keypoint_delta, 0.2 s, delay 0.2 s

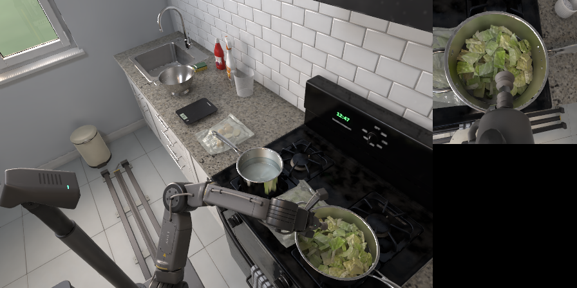R 212 794 415, 67 72 17, 56 -35 -75, 40. Base. Camera 1927, -10 70 71, 99 14 0

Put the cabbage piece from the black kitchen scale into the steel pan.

R499496500500500499500500500 B500500500
